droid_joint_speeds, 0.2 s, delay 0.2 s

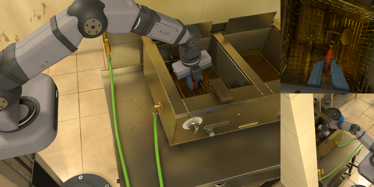R joints -7 55 65 1 44 94, 676 79 142, 28 4 -96, 96 4 28, 20. Torso joints 930. Camera 337 -435 774, 14 64 -75, 97 -23 -2

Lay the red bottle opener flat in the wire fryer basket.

[0.00, 0.08, -0.01, 0.00, -0.08, 0.00, 1.00, 0.000]
